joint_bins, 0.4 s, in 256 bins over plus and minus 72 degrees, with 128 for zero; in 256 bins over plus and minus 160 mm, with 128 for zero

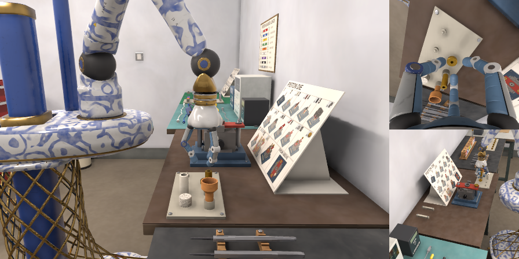R joints 64 34 24 120 -26 32 -6, 344 -271 80, 0 1 -100, 97 -26 0, 38, tips 0 -27 147, 23 14 146, -23 13 146. Torso joints 570. Base. Camera 156 -967 337, 22 95 -24, 97 -23 -1

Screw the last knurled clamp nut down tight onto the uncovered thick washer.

128 135 124 125 123 124 124 68 128 128 128 128 128 128 128 128 128 128 128 128 128
